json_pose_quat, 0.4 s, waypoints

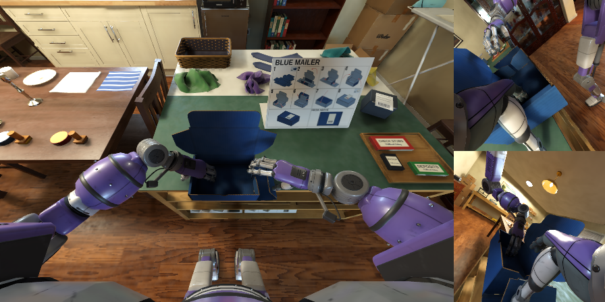R 295 -123 100, 23 49 -84, 35 76 54, 96, tips 17 -9 124, 21 106 124, 4 106 125, -13 107 121. L 329 112 19, 8 4 -100, -1 100 4, 96, tips 15 12 123, 21 -106 124, 4 -106 126, -12 -107 121. Base. Head 0 57. Camera 99 0 578, 54 0 -84, 0 -100 0
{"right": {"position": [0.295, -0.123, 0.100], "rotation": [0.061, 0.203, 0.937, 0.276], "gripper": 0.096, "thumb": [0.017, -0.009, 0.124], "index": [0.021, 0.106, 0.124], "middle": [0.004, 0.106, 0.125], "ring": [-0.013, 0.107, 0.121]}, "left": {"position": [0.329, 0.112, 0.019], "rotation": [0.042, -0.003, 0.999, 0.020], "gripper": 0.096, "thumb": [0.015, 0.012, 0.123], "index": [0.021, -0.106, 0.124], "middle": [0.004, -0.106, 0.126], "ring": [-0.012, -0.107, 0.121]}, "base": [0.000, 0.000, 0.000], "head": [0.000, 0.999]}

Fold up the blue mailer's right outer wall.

{"right": {"position": [0.295, -0.110, 0.094], "rotation": [0.063, 0.207, 0.931, 0.293], "thumb": [0.018, -0.006, 0.124], "ring": [-0.012, 0.108, 0.121]}, "left": {"position": [0.327, 0.114, 0.009], "rotation": [0.034, -0.004, 0.999, 0.042], "middle": [0.002, -0.112, 0.126]}}
